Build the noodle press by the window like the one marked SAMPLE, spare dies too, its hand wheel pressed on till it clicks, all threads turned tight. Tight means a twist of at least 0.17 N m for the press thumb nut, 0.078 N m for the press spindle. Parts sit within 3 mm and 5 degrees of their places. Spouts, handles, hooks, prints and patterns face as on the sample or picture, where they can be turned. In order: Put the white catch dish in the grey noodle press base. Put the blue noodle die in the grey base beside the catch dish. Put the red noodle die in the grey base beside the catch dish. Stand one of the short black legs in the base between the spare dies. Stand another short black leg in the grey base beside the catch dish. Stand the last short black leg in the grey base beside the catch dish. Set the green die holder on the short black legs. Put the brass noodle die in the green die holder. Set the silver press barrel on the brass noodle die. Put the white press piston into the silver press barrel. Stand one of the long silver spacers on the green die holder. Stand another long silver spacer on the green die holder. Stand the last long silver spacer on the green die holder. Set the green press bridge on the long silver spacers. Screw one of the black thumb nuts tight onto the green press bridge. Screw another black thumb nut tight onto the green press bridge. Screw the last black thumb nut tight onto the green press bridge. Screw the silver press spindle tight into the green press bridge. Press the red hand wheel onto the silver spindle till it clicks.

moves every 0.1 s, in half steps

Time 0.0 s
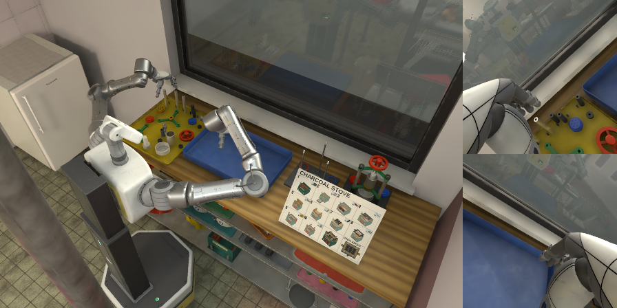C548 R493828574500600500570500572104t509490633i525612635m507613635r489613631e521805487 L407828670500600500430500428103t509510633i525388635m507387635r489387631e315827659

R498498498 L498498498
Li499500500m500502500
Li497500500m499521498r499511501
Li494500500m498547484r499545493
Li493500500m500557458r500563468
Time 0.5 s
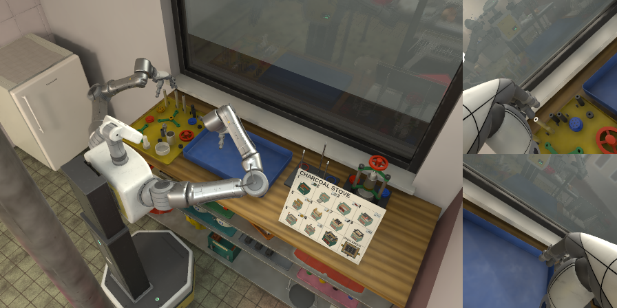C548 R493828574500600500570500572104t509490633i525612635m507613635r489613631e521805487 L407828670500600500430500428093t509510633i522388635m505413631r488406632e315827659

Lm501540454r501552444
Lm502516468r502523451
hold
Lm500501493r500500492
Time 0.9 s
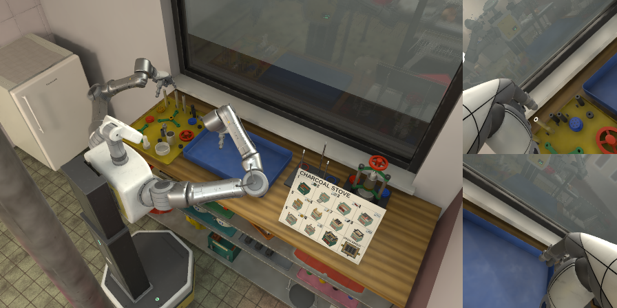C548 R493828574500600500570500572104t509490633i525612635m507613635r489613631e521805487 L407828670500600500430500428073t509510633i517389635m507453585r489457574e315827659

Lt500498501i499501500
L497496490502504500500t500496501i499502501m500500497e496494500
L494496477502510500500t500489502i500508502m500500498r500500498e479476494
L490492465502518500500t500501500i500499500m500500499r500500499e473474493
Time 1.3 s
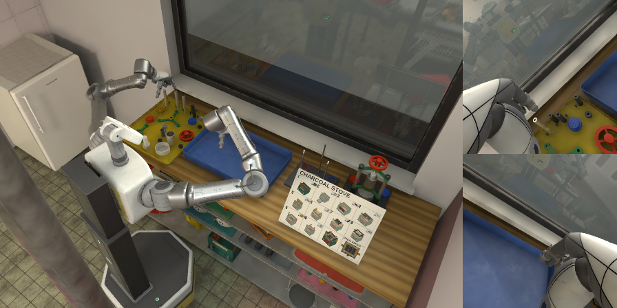C548 R493829574500600499570501572104t509490633i525612635m507613635r489613631e521805487 L407829668499600501428500431066t509506634i516393636m506453580r489457571e313825658

L487490452504526500500t500500499i500499500e473484493
L486494448504532500500t500502499m500500501r500500501e475496491
L487492450504534500500t500499500i500502500e481498492
L487492454504536502500t500486503i501516503m500500498r500499498
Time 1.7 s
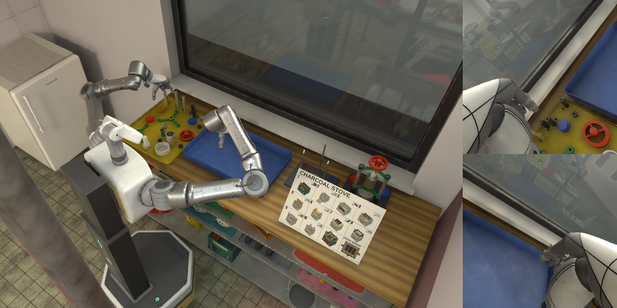C548 R493828574500600500570500572104t509490633i525612635m507613635r489613631e521805487 L404827659499600504415502448065t509505634i516394636m506453580r489457571e307822656

L487492454504536502500t500500499i500497499m501500500r500499500
L487492454504536502500t500499500i500495499
L487492454504536500500t499491500i500502500m500500498r500500499
L487494456504536500500t500477501i500520502m500500496r500500497
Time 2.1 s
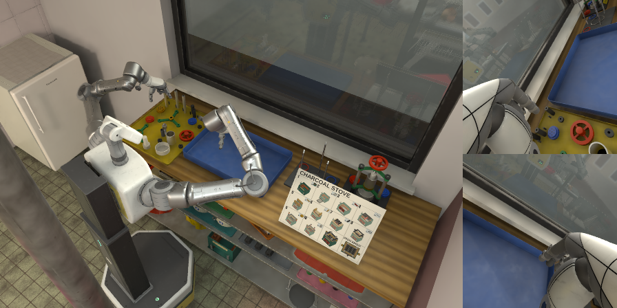C548 R493828574500600500570500572104t509490633i525612635m507613635r489613631e521805487 L401826649500600508404502472057t510499635i517399637m507453579r489456571e304822655

L489492457504536502500t500481501i500517502
L489492455504536502500t498515498i500485497m500500503r500501502
L487492452504536502500m500500502
L485492452504534502500m500500503
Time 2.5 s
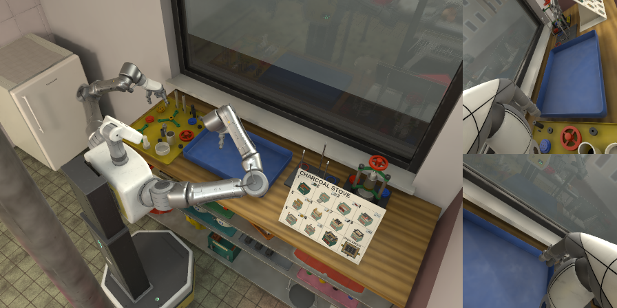C548 R493828574500600500570500572104t509490633i525612635m507613635r489613631e521805487 L399825640501599512400501498056t510499635i517400637m507453579r489457571e303823654

L485492450504532502500e509508507
L487494454502526500500
L490494465502518500500
L494496477500510502500
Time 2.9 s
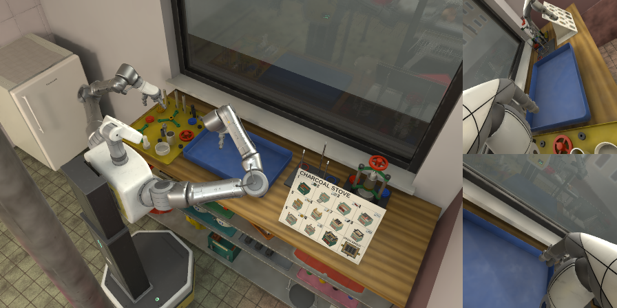C548 R493828574500600500570500572104t509490633i525612635m507613635r489613631e521805487 L396823632503599514401501517064t509505634i517396637m507453580r489457571e303824655

L497496490
L498498496
L498498498500500500500
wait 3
L498498496
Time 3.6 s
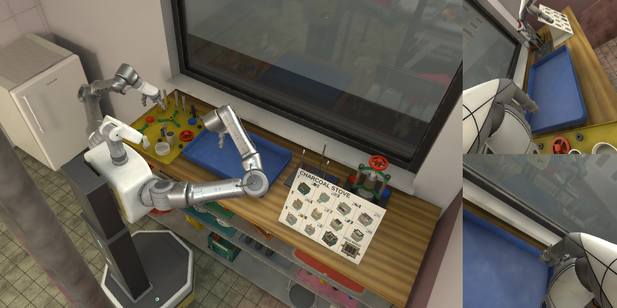C548 R493828574500600500570500572104t509490633i525612635m507613635r489613631e521805487 L396823631502599514402500519064t509505634i517396637m507453580r489457571e304823655

hold
hold
hold
R500496498 L500494498
R500486498e500490500 L500484498e506490503
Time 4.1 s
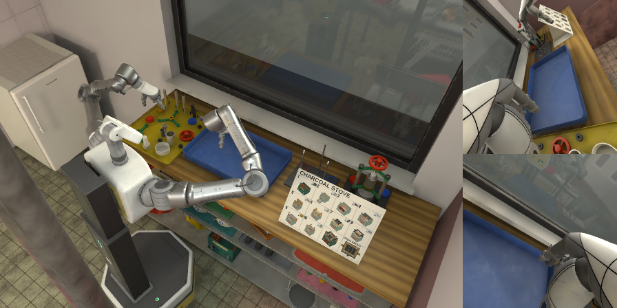C548 R493828574500600500570500572104t509490633i525612635m507613635r489613631e521805487 L396822630502599514402500519064t509505634i517396637m507453580r489457571e304823655

R500472496e500476500 L498472498e504478502
R498460496e500464502 L498460496e502466500
R498450498e500458504 L498450496e504456502
R498454498e500460504 L498452498e504458502
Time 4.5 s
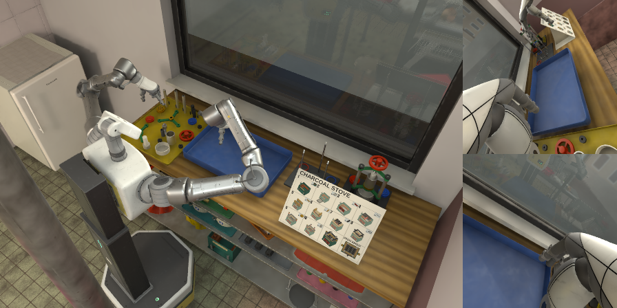C548 R493819574500600500570500572104t509490633i525612635m507613635r489613631e521798487 L396813630503599514402500519064t509505634i517396637m507453580r489457571e304815655

R498456498e500462502 L498456498e504462502
R498464498e500466502 L500464498e502468500
R500464498e500468502 L500466498e502470500
R500468498e502470502 L498468498e502472500
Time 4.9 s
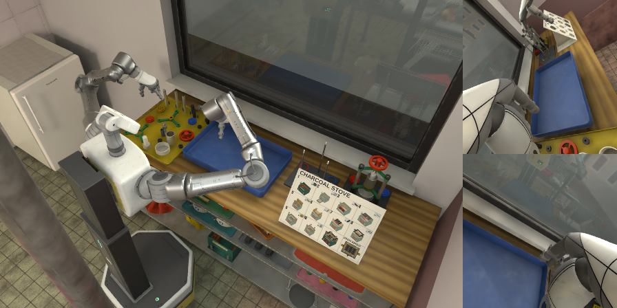C548 R494811574500600500570500572104t509490633i525612635m507613635r489613631e521790487 L396806631502599514402500519064t509505634i517396637m507453580r489457571e304807655

R498460498e502464502 L498460496e502464500
R498456498e500458502 L498456496e502458500
R498458496e500462500 L498458498e502462500
R498464496e500468500 L498462498e504468502
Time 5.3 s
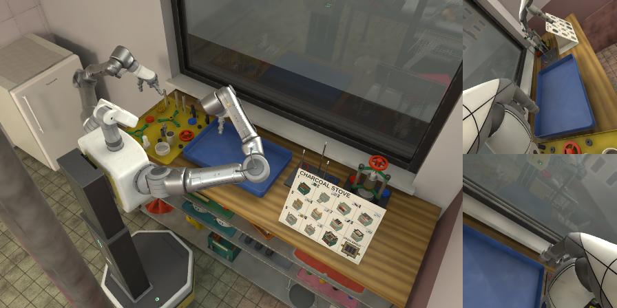C548 R493803574500600500570500572104t509490633i525612635m507613635r489613631e521781487 L396798630502599514402500519064t509505634i517396637m507453580r489457571e304799655

R500468498e502472502 L500468498e504472502
R500462498e502464502 L500462498e502466502
R498456498e500458502 L498454498e502458500
R498460496e500462502 L498458496e502462500
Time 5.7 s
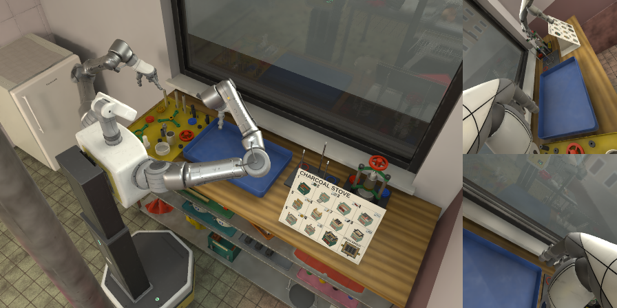C548 R493795574500600500570500572104t509490633i525612635m507613635r489613631e521773487 L396789631502599514402500519064t509505634i517396637m507453580r489457571e304791655

R498462496e500464502 L498462496e502466500
R500464498e502466500 L500466498e502468500
R500474498e502472500 L498476498e500476500
R498488498 L498488498e500490502
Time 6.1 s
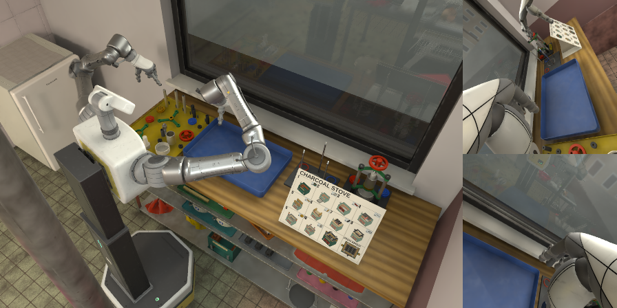C548 R493789574500600500570500572104t509490633i525612635m507613635r489613631e521766487 L396784630502599514402500519064t509505634i517396637m507453580r489457571e304784655

Le502498500
hold
R500496498
hold
hold
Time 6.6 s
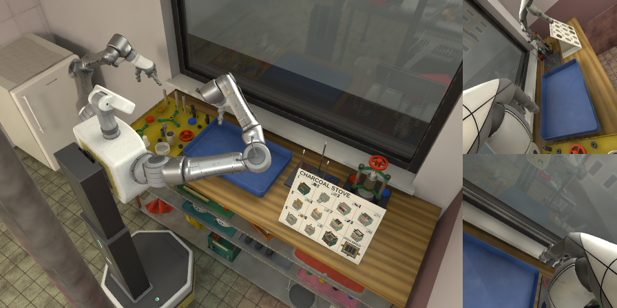C548 R493789574500600500570500572104t509490633i525612635m507613635r489613631e521766487 L396784631502599514402500519064t509505634i517396637m507453580r489457571e304784655

L504514504
L510534515
L517560528
L522578539
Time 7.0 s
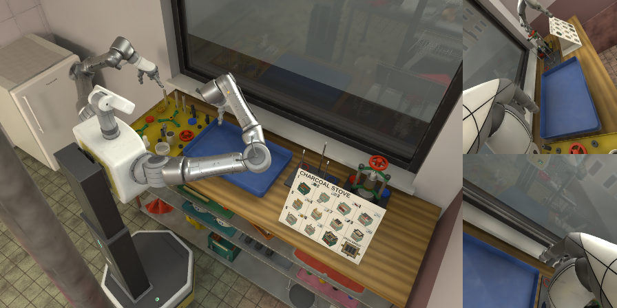C548 R493789574500600500570500572104t509490633i525612635m507613635r489613631e521766487 L398791634502599514402500519064t509505634i517396637m507453580r489457571e304789655

L524592541
L524600539e503582488
L521604532e500586484
L515608526e496582477
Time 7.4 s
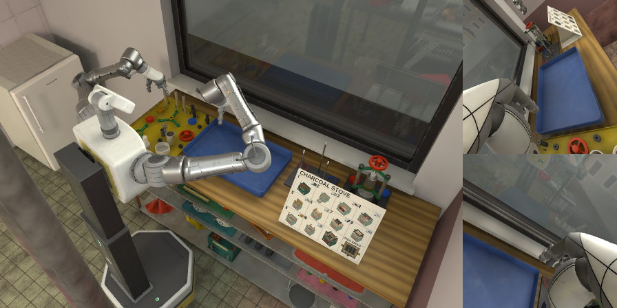C548 R493789574500600500570500572104t509490633i525612635m507613635r489613631e521765487 L403812643502599513402500519064t509505634i517396637m507453580r489457571e303805652

L510610517e489580473
L505612509502500498500e486578466
L500612500e482574462
L497612492e483574456
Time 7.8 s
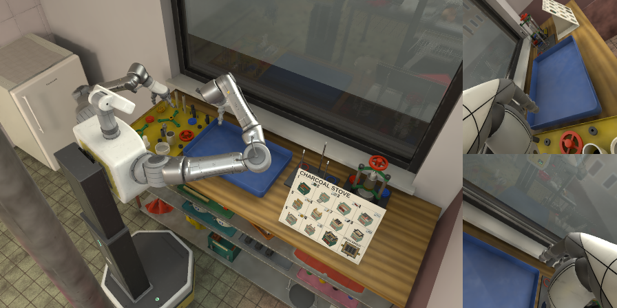C548 R493789574500600500570500572104t509490633i525612635m507613635r489613631e521766487 L405835645503599513402500519064t509505634i517396637m507453580r489457571e300821645

L494612485
L488612479
L483608470
L480604464
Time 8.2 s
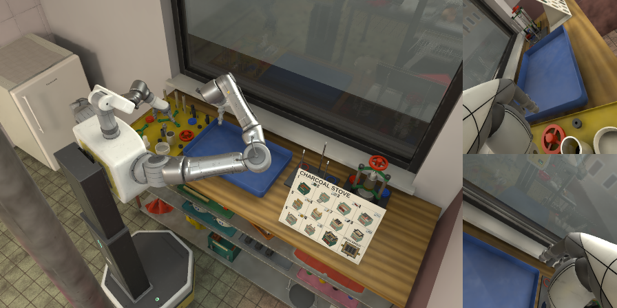C548 R493789574500600500570500572104t509490633i525612635m507613635r489613631e521765487 L403859642503599513402500519064t509505634i517396637m507453580r489457571e294835634

L476604459e473560431
L477602457e474558427
L478598459e477550431
L482592466e481542438
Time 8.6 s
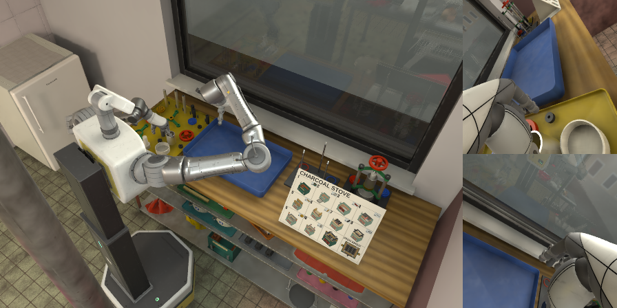C548 R493789574500600500570500572104t509490633i525612635m507613635r489613631e521765487 L398881633503599514402500519064t509505634i517396637m507453580r489457571e288847619

L486576478e489532453
L493552489
L497528494
L500508498
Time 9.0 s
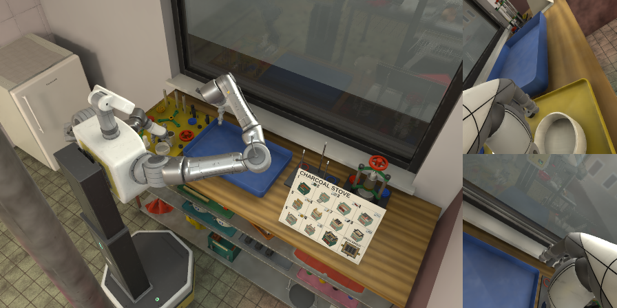C548 R493789574500600500570500572104t509490633i525612635m507613635r489613631e521766487 L396893630503599514402500519064t509505634i517396637m507453580r489457571e286851612

hold
hold
L497508494
L495518491
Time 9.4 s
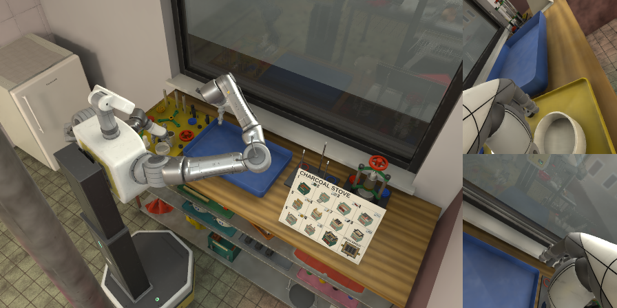C548 R494789574500600500570500572104t509490633i525612635m507613635r489613631e521766487 L396894630503599514402500519064t509505634i517396637m507453580r489457571e286852611

L497524492
L499522494t500499500i499496499
L498516496t501496500i500499499
L498510498t501492500i500503499
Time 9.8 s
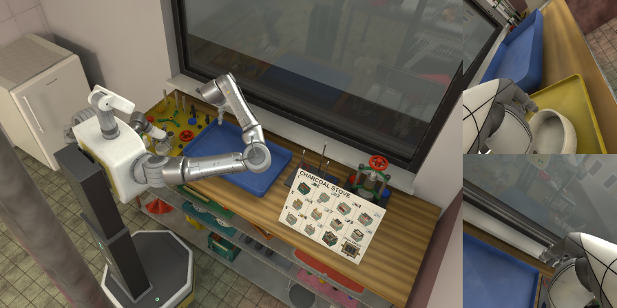C548 R494789574500600500570500572104t509490633i525612635m507613635r489613631e521766487 L396899629503599514402500519064t510504634i516394636m507453580r489457571e286853609

Lt502490500i500508499
L500500500t502490500i500509500
Lt500503500i500510500
Lt500497500i500505500
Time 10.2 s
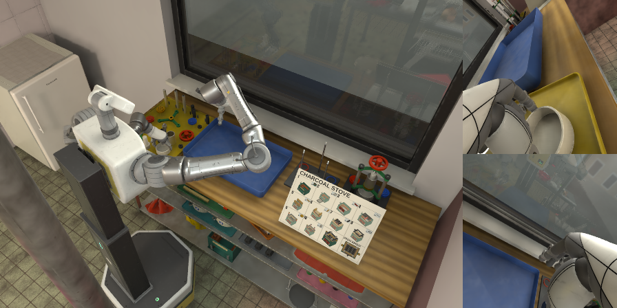C548 R494789574500600500570500572104t509490633i525612635m507613635r489613631e521766487 L396900629503599514402500519053t511497634i516402635m507453580r489457571e286853609

Lt500485500i500512501m500500497r500499498
L498498498t502473499i501518500r500500497
Lt501474499i501522500m500500496r500500497
Lt501475498i501525499m500500497r500500497
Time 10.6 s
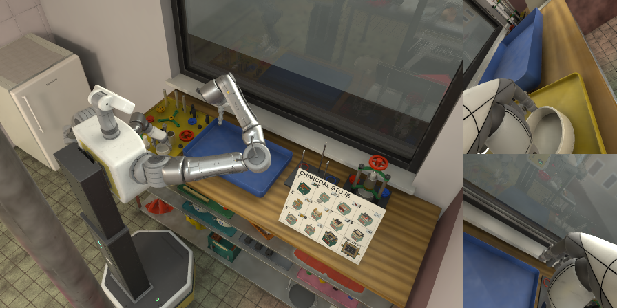C548 R494789574500600500570500572104t509490633i525612635m507613635r489613631e521766487 L396900629503599514402500519050t511495634i516402636m507453577r489457568e286853609

Lt501475498m500500497r500500497
L500494498500502500500t501475498i502525499m500500497r500500497
L500478498t501475498m500500497r500499497
L498454500500502500500t501475498m500500497r500499497
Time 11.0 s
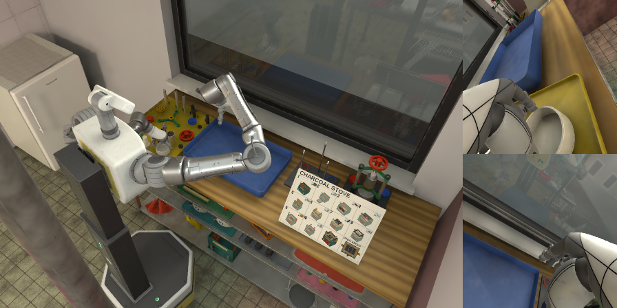C548 R494789574500600500570500572104t509490633i525612635m507613635r489613631e521766487 L396898629503599514402500520050t511494634i517402636m507453573r489456565e286853610

L498426500500506500500t501476498m500500497r500499497
L500404500500508500500t501476498m500500497r500499497e502460553
L501392510500508500500t501476499m500499497e505450563
L501394524498510500500t501475499r500499499e508436571
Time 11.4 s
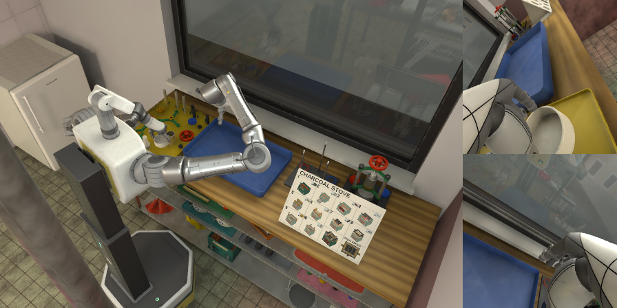C548 R493789574500600500570500572104t509490633i525612635m507613635r489613631e521766487 L396880630504599514403500524050t511494634i517402636m507453569r489455561e285844619

L502408553498512502500t501475499m500499499r500498499e510426576
L505424579500512500500t501475498
L508436595500512500500t501475498
L507440597500512500500t501475498
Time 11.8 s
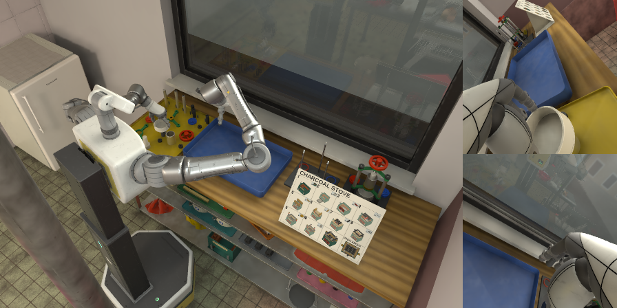C548 R494789574500600500570500572104t509490633i525612635m507613635r489613631e521766487 L397865642505599513405500532051t511494634i517402636m507452568r489453560e288829634

L507442599500512500500t501475498
L507442597500512500500t501475498
L507442597500512500500t501476498e544466543
L507442597500512500500t501476498
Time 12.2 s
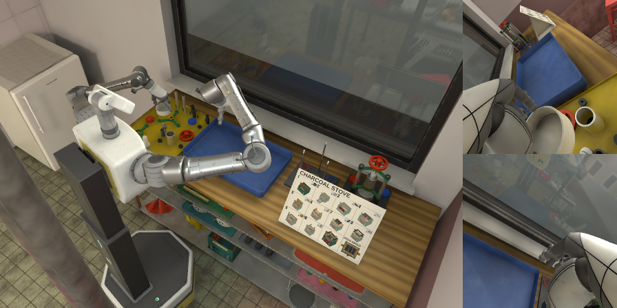C548 R493789574500600500570500572104t509490633i525612635m507613635r489613631e521765487 L399853664506599512408500540051t511494634i517402636m507452568r489453560e295818644

L508442595502512500500t501475498
L507440597502512500500t501475498
L508442595502512500500t501475498
L508444593502510500500t501476498
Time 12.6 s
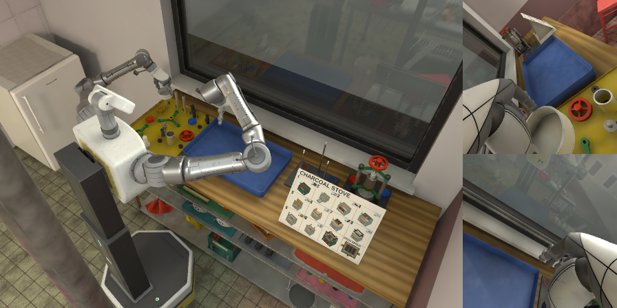C548 R493789575500600500570500572104t509490633i525612635m507613635r489613631e521765487 L401840688507599511413501550051t511494634i517402636m507452568r489453560e307812652

L506446591502508500500t501476498
L507448585502506500500t501476498
L505458565502504502500t501475498
L503470543502502502500t501475499
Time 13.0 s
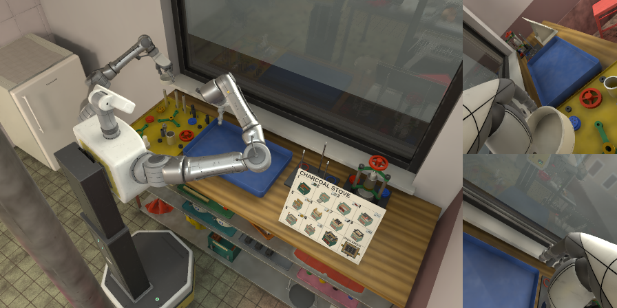C548 R493789575500600500570500572104t509490633i525612635m507613635r489613631e521765487 L403830706508599511416501554051t511494634i517402636m507452568r489453560e320804658

L502486518t501475499
L500494502502500500500t501475498
Lt501475498
Lt501475498
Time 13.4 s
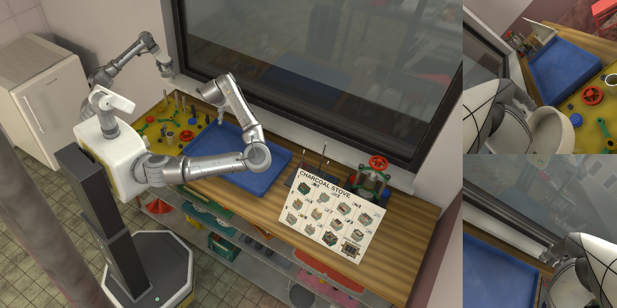C548 R493789574500600500570500572104t509490633i525612635m507613635r489613631e521765487 L403828708508599511416500555051t511494634i517402636m507452568r489453560e323803659

Lt501476498 B500499499
Lt501476498 B502494490
Lt501475498 B505485474
Lt501475498 B508476457
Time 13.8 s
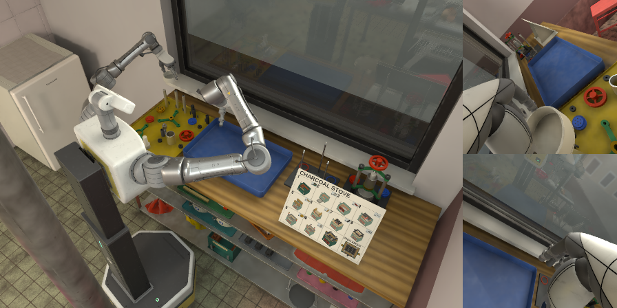C548 R495789572500600499571500570104t509490633i525612635m507613635r489613631e523765480 L407829707508599511417501556051t511494634i517402636m507452568r489453560e331803659

Lt501475498 B510468444
Lt501475498 B510464437
Lt501475498 B510463437
Lt501476498 B509468444
